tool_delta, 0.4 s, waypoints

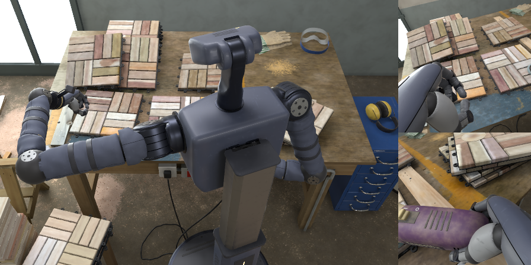R 117 1308 1060, -43 73 53, 84 12 53, 40, tips 13 11 127, 19 73 125, 3 60 127, -12 58 122, -28 60 109. L -417 1056 1041, 47 88 1, 2 0 -100, 0, tips 18 -37 106, 19 -56 108, 6 -44 74, -10 -40 66, -21 -39 60. Base. Camera 1380, 0 75 66, 100 -1 0

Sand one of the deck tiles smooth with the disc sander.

R537453537507501492485t505524499i501481495m501487494l500500500 L500501500t500500500i500500500m500500500r500501500l500500500 B500500500
